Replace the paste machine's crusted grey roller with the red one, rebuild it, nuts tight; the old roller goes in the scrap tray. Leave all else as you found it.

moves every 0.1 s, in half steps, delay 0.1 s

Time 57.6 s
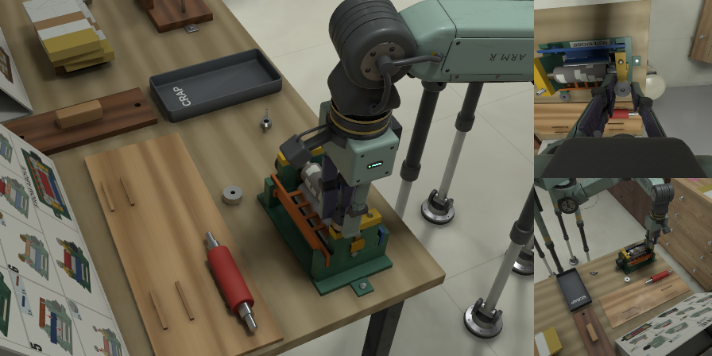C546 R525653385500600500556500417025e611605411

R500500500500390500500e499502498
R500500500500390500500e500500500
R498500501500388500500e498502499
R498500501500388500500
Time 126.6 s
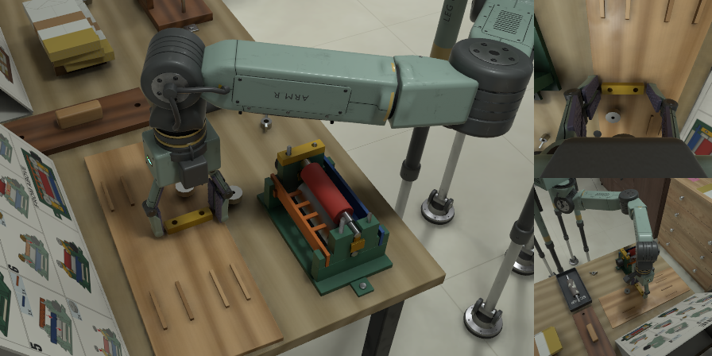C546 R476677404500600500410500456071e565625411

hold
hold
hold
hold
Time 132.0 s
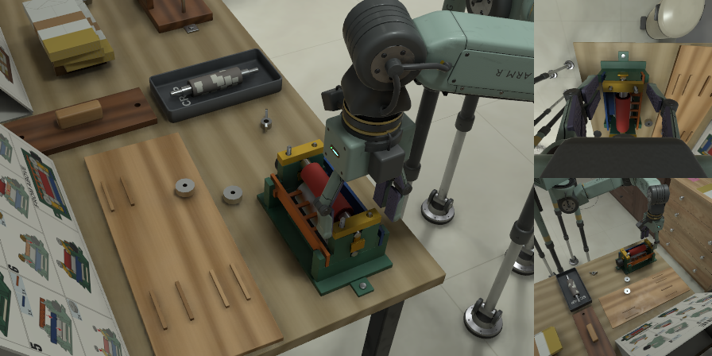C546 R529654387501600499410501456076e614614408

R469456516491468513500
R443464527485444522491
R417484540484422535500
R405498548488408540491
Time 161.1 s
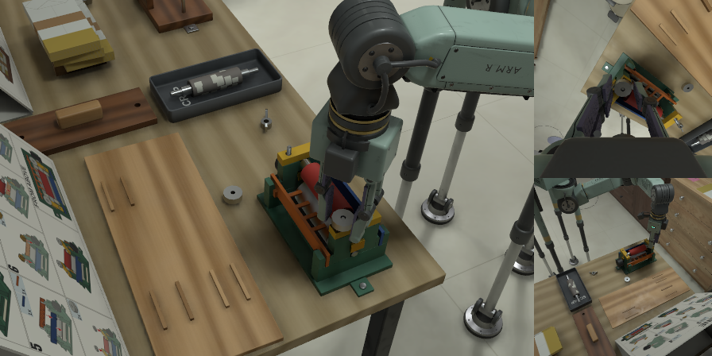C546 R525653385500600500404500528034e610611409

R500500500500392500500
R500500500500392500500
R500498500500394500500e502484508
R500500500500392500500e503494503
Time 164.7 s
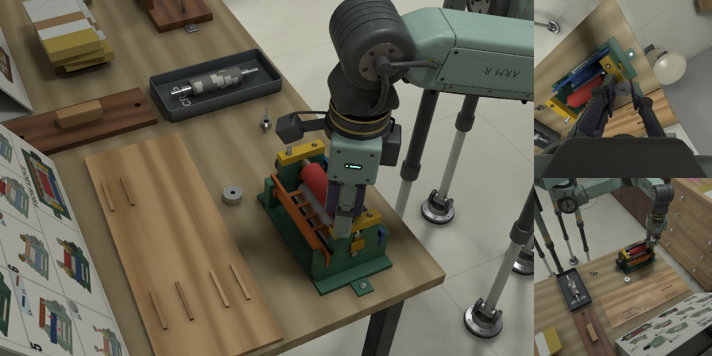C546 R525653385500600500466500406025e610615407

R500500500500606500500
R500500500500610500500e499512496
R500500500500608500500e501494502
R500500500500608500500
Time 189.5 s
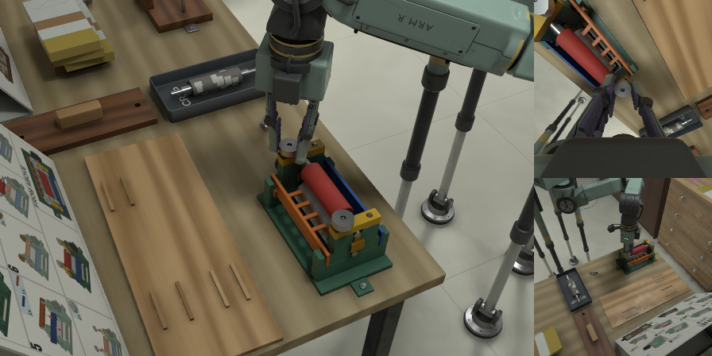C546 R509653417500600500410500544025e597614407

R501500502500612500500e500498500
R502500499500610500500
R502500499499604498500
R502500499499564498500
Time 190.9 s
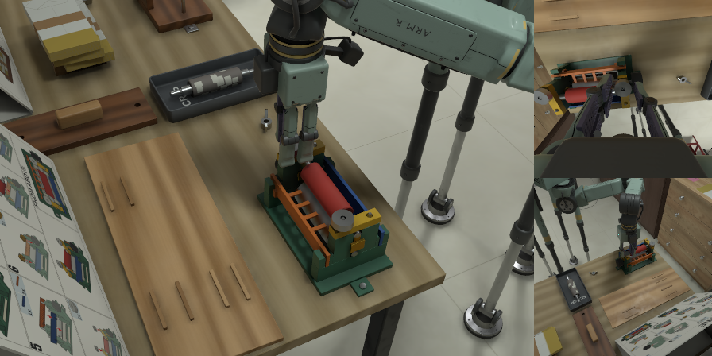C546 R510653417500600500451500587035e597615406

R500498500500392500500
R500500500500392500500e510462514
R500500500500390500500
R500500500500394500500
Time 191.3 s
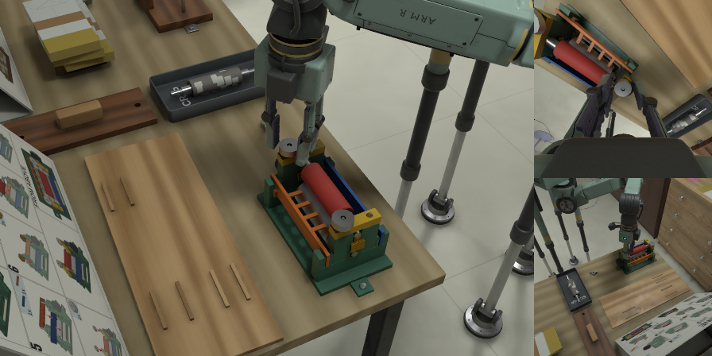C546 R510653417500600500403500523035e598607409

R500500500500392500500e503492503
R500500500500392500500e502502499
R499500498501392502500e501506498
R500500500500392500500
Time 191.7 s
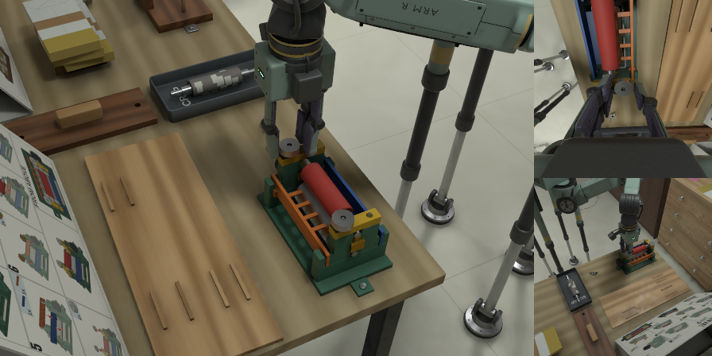C546 R510653417500600500417500444035e599606410

R500500500500394500500e500500500
R500498500500390500500e500500500
R500500500500390500500e499508496
R500500500500392500500e500500500
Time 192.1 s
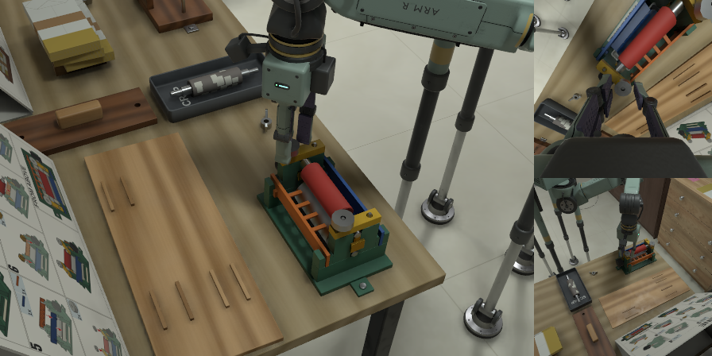C546 R510653417500600500485500401035e599605410

R500502500500392500500e499506498
R500500500500390500500e501498502
R500500500500390500500e499504498
R500500500500390500500e501496502
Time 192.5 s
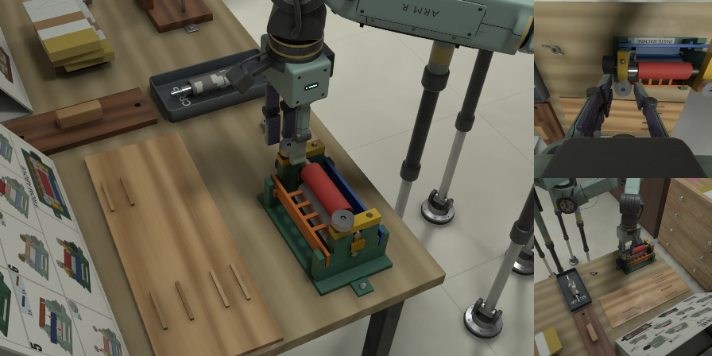C546 R510653417500600500562500422035e599606410

R500500500500392500500e500498500
R500500500500390500500e500498500
R500500500500390500500e499504498
R502500499500392500500e500500500
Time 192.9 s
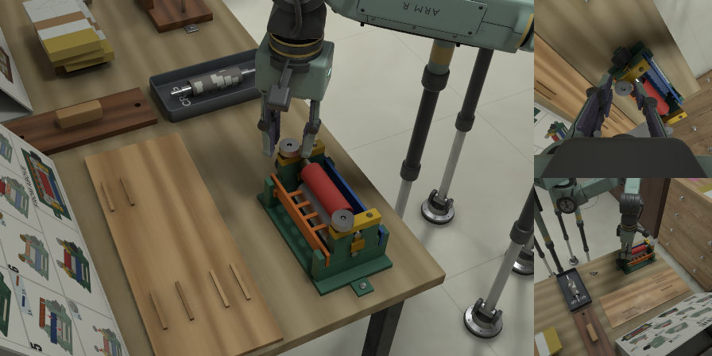C546 R510653417500600500600500492035e599606410

R500500500500390500500e500502500
R500500500500390500500e498500501
R500500500500400500485
R500500500500446500500
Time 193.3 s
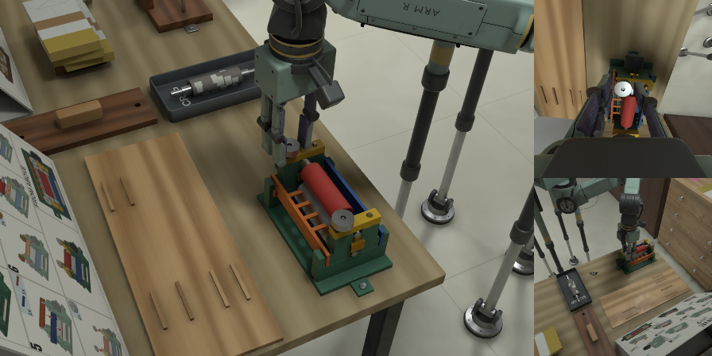C546 R510653417500600500573500568035e599604410

R500500500500500500500
R500500500500554500500
R499500498500592500500
R499500498500608500500e492540484
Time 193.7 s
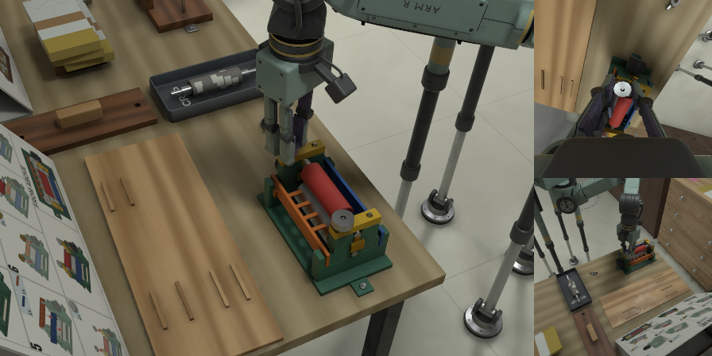C546 R510653417500600500581500558025e599607409

R499500498500610500500
R498500499500610500500
R498500501500610500500
R498500501500608500500e498506499
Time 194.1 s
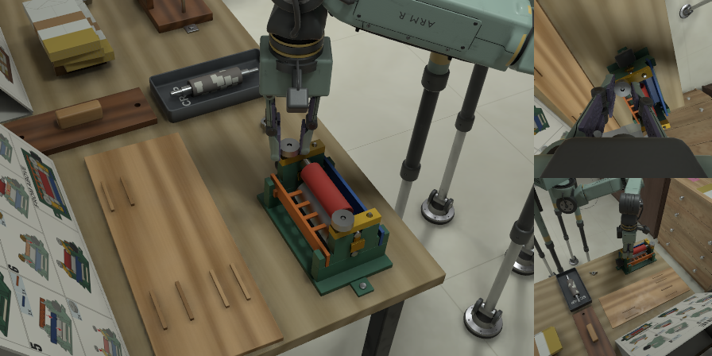C546 R510653417500600500598500480025e597614407

R498500501500610500500
R498500501500610500500e502494501
R498500501500608500500
R498500501500610500500e502496501
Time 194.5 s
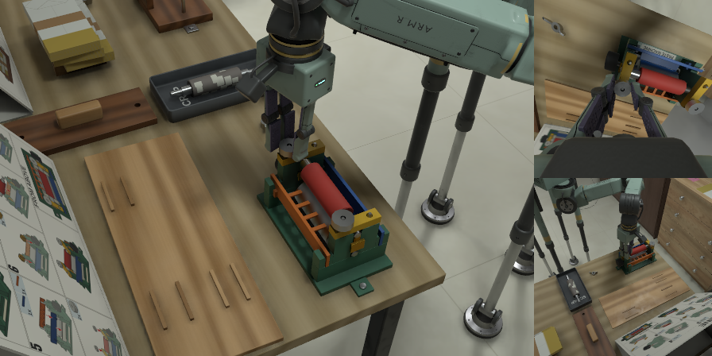C546 R510653417500600500552500415025e597614406

R498500501500610500500e502496501
R500500500500608500500
R500500500500608500500e500500500
R501500502500608500500e502494501
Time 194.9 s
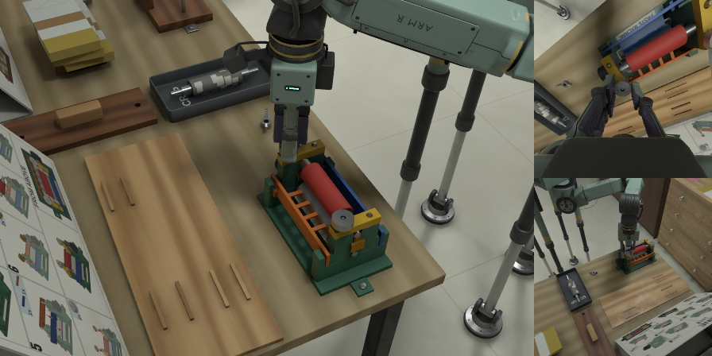C546 R510653417500600500472500404025e597614407

R501500502500608500500e501494502
R501500502500608500500e501496502
R501500502500612500500e498500501
R500500500500610500500e501494502
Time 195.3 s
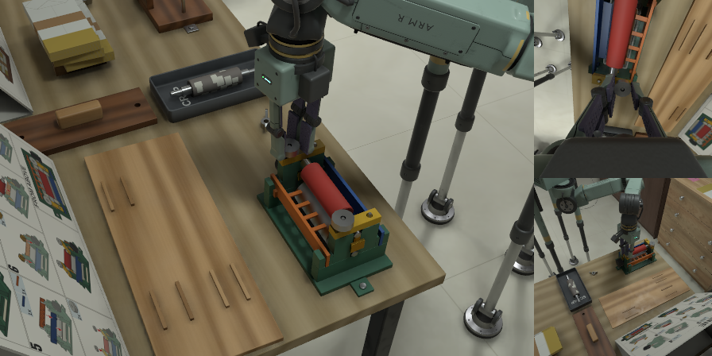C546 R510653417500600500411500455025e597614407

R500500500500610500500
R500500500500608500500e498504499
R500500500499610498500e500498500
R502500499500608500500e500500500
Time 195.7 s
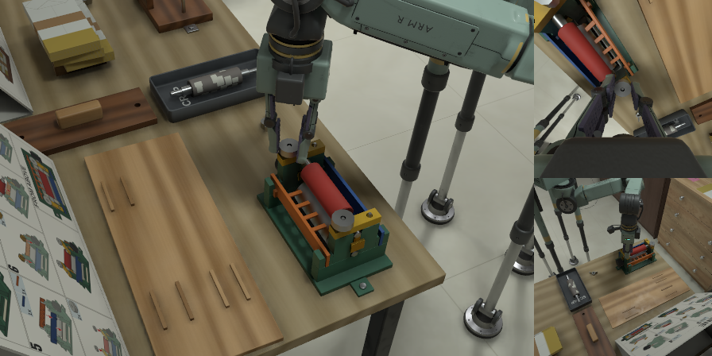C546 R509653417500600500407500536025e597614407

R502500499500610500500e501494502
R502500499500608500500
R500500500500600500500
R500500500500564500500
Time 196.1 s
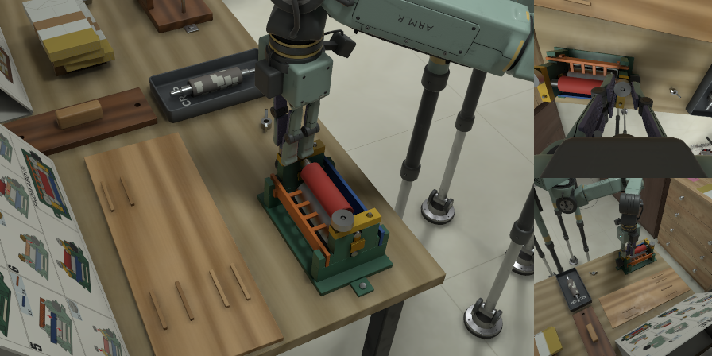C546 R510653417500600500463500593025e596616406

hold
hold
hold
R499500498500492500510
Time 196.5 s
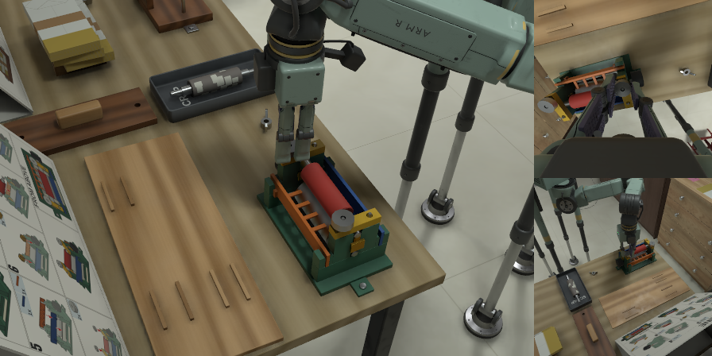C546 R510653417500600500481500598025e596617406

R499500498500478500509
R500500500500444500500
R501500502500410500500e509468510
R501500502500394500500
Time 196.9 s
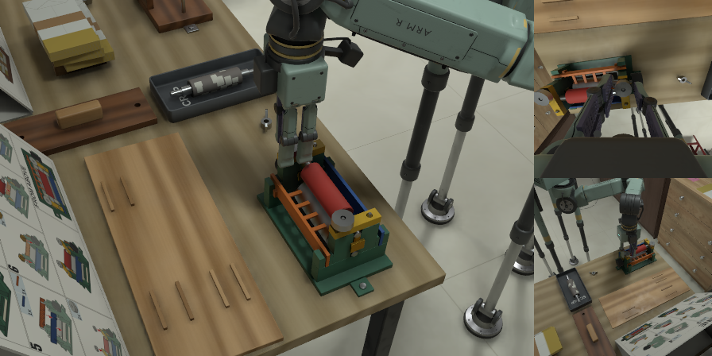C546 R510653417500600500452500588034e597614407

R502500499500392500500
R502500499500392500500
R500498500500392500500
R500500500500394500500e502486506
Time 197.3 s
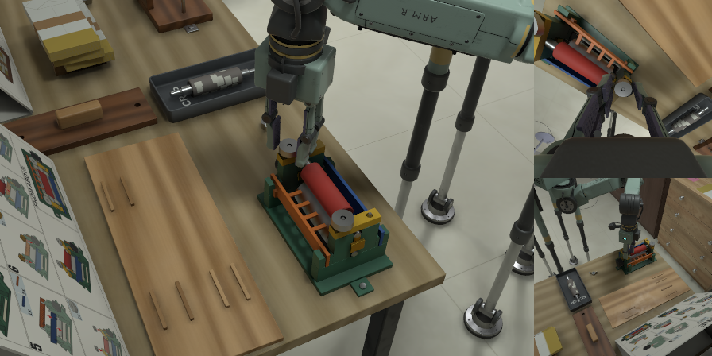C546 R510653417500600500403500525034e599606410

R499500498500392500500e501492504
R500500500500394500500e500498500
R500498500500394500500e500500500
R500500500500392500500e499504498
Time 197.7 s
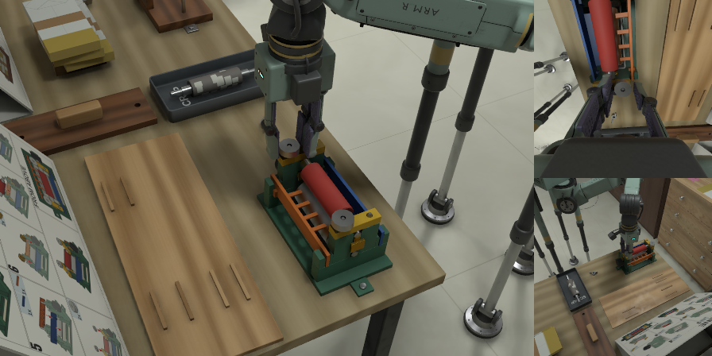C546 R510653417500600500415500447034e599605410

R500502500500392500500e502502499
R500500500500394500500e499504498
R500500500500392500500e500500500
R500500500500390500500e503492503
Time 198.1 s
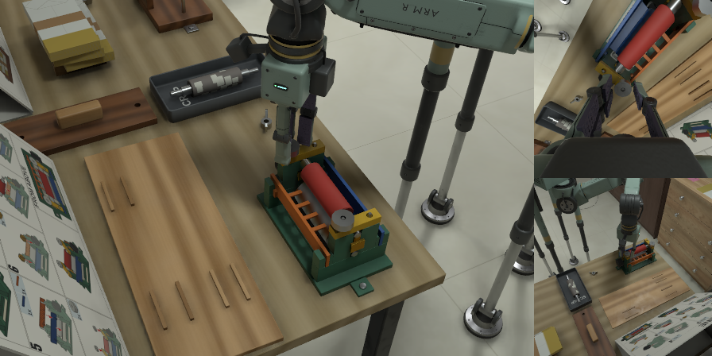C546 R510653417500600500480500402034e599606410

R500500500500392500500e502500499
R500500500498392501500e500500500
R500500500500392500500e499504498
R500500500500390500500e500500500
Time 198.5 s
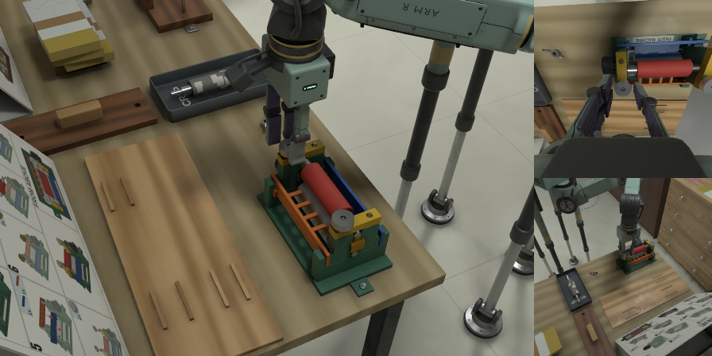C546 R510653417500600500558500419034e599606410

R500500500500392500500e499504498
R500500500500392500500
R500500500500394500500e500500500
R500500500500392500500e500502500
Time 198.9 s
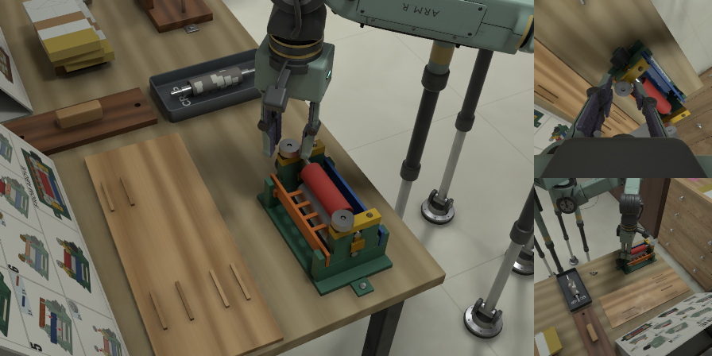C546 R510653417500600500599500486034e599605410

R500500500500400500477e499512496
R500498500500446500500
R500500500500500500500e496516493
R500500500500552500500
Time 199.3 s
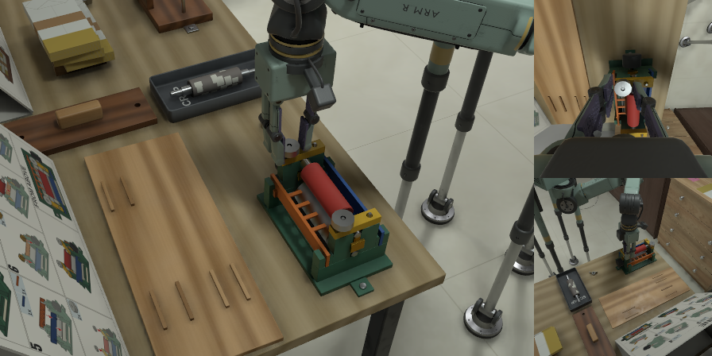C546 R510653417500600500592500540026e598607409

R500500500500590500500
R500500500500604500500
R500502500500608500500
R500500500500608500500e497510497
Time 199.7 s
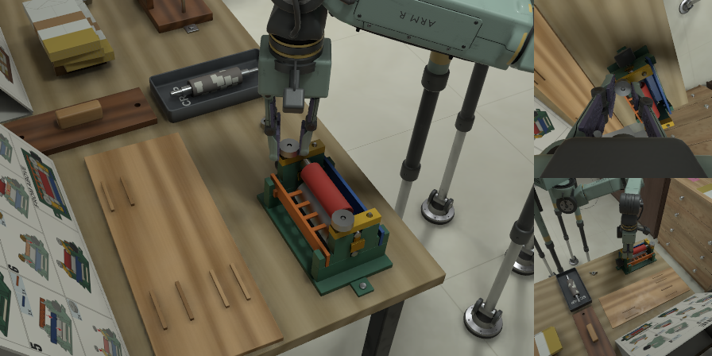C546 R510653417500600500597500475025e597614407

R500500500500608500500
R500500500500606500500e498506499
R500500500500608500500e501494502
R500500500500608500500
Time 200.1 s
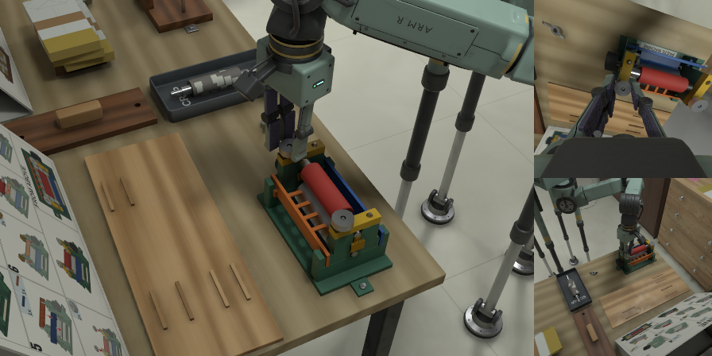C546 R510653417500600500548500412025e597614407

R500500500500608500500e502494501
R500500500500610500500
R500500500500610500500e499506498
R500500500500608500500e502496501
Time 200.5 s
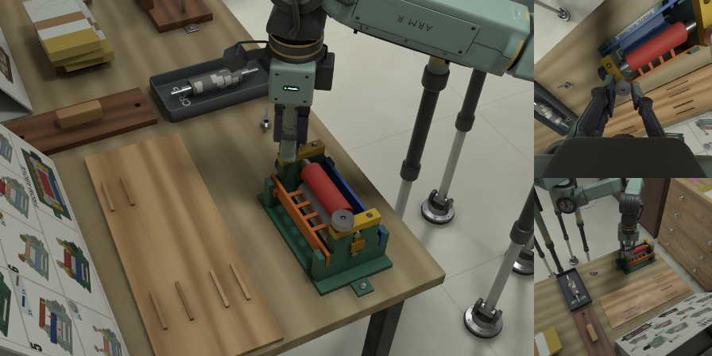C546 R510653417500600500469500405025e596615406

R500500500500608500500
R500500500500606500500e503490503
R500500500500608500500
R500500500500610500500e499506498
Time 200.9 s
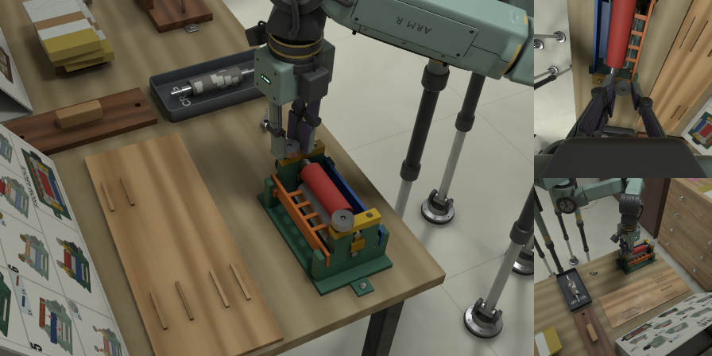C546 R510653417500600500409500458025e597614407

R500500500500608500500e502496501
R500500500500606500500
R499500498500608500500e502494501
R500502500500612500500
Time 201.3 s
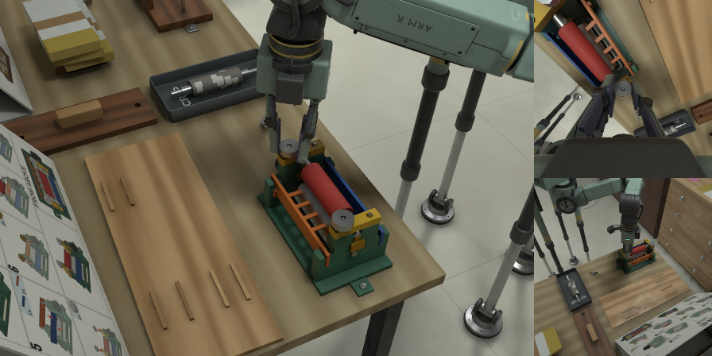C546 R510653417500600500406500535026e596614407

R502500499498612501500e499506498
R499500498500610500500e502496501
R499500498500602500500
R500500500500568500500
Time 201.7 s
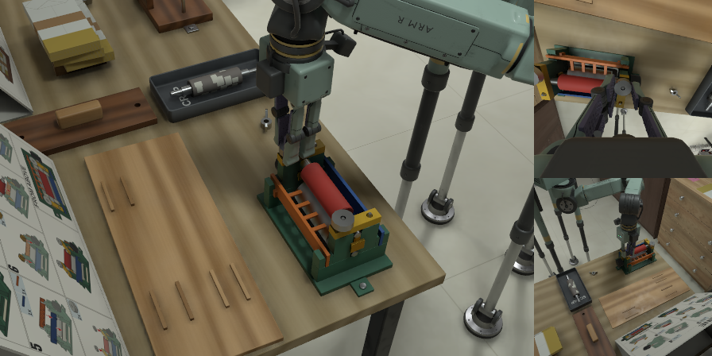C546 R510653417500600500461499592026e596615406

hold
hold
hold
R499500498498502501511
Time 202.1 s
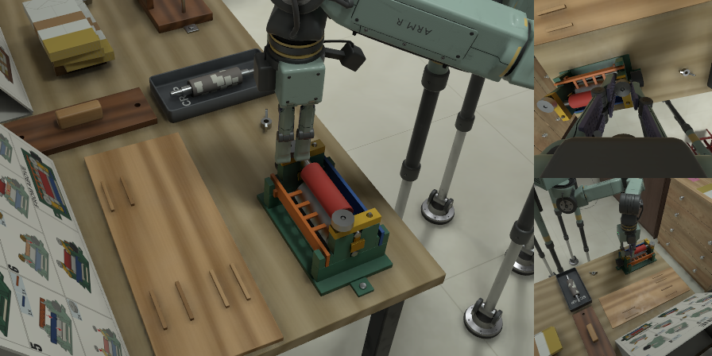C546 R510653417500600500480499598025e596616406

hold
hold
hold
R500492500
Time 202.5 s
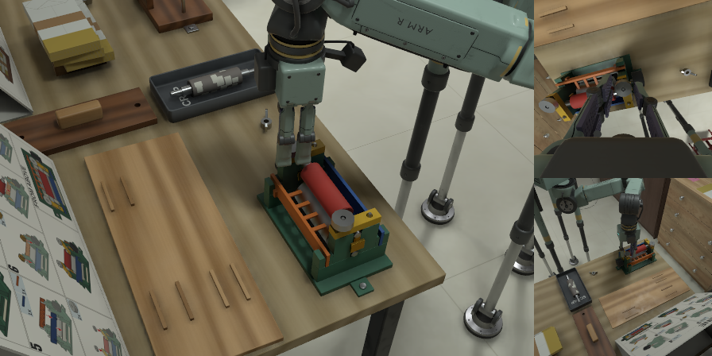C546 R510653417499600500481500598036e596616406

R500478500
R503458503499492502506e503470510
R508440508496478507500
R516434512490458517517
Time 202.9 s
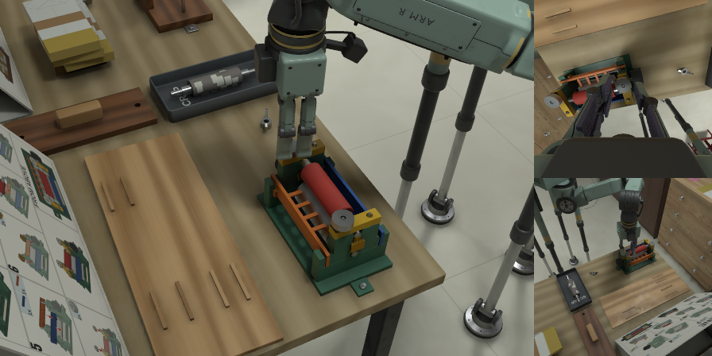C546 R510647417498600499476501597041e598610408

R522446519486438526500
R526452522486426535523
R527454524488422542500e575478520
R529454523493422545522e567500511
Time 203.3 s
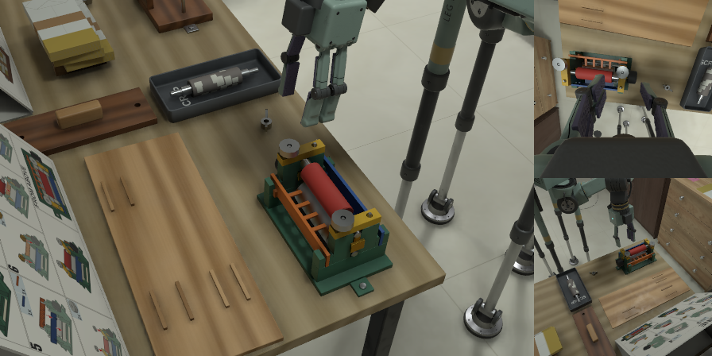C546 R515634421480597483433499575065e613603412

R527454524500426548500
R524458521504434547517e554500515
R521466517504448540500e533518502
R513478511503466528500e515520496
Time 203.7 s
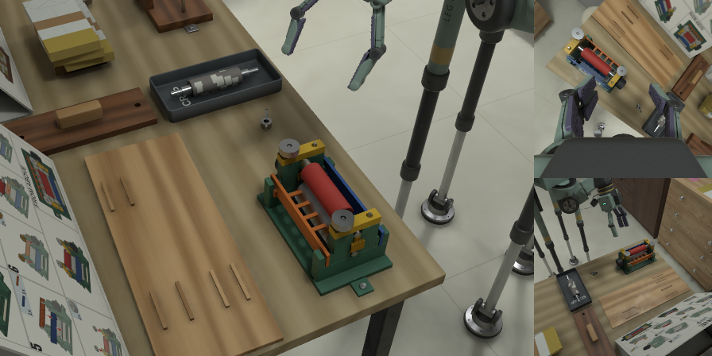C546 R521625426461586467410471533089e624604414

Re506506498
R501498502501498502500
hold
hold
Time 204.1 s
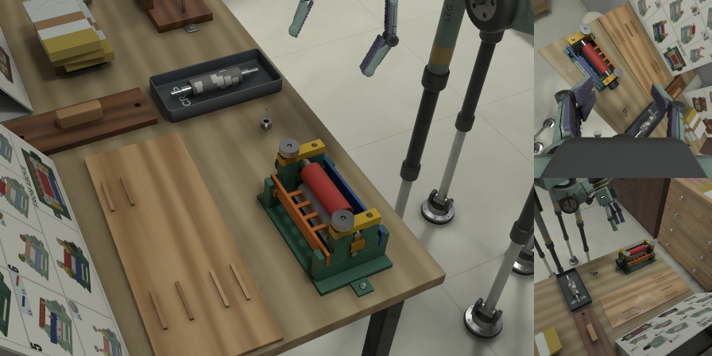C546 R522623427457582463410463523089e625605414

hold
hold
hold
hold
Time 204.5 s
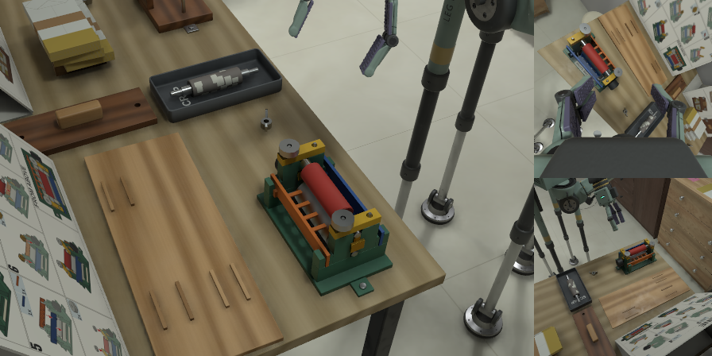C546 R522623427457583464410463523089e625605414

hold
hold
hold
hold
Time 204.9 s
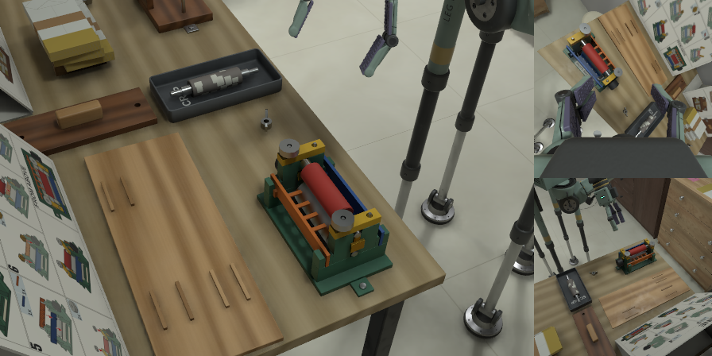C546 R522623427457583464410463523089e625605414

done
